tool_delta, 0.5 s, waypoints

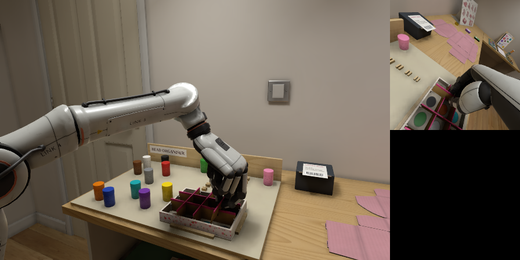R 70 335 600, -10 99 5, 91 11 -41, 0, tips 22 58 176, 33 76 177, 9 76 177, -14 61 79, -31 59 72. Base. Camera 410, -1 22 98, 100 2 0

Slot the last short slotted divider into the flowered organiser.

R501504503499500497500t504532486i497487495m498486493r500500500l501500500
